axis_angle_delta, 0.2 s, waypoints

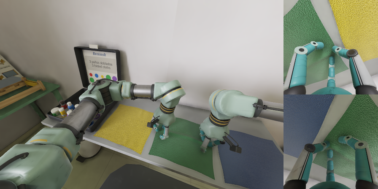R 450 -153 16, 1 -9 -100, -1 100 -9, 30, tips 0 -11 147, 30 14 146, -22 10 147. L 448 57 16, 1 8 -100, -1 100 8, 33, tips 0 13 147, 28 -13 146, -27 -11 146. Base. Head 20 36. Camera 107 30 476, 76 28 -59, 34 -94 0

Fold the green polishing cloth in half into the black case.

right position: -0.1 0.2 -0.4; rotation: -0.38 0.91 -0.15 0.4; gripper: 2.4; thumb: 0.0 0.5 0.0; index: -0.1 0.3 0.1; middle: 0.6 0.0 0.0
left position: -0.1 -0.3 -0.3; rotation: 0.43 0.79 -0.44 0.4; gripper: 3.1; thumb: 0.0 -0.6 -0.1; index: 0.0 -0.3 0.1; middle: 0.2 -0.4 0.1
base: 0.0 0.0 0.0
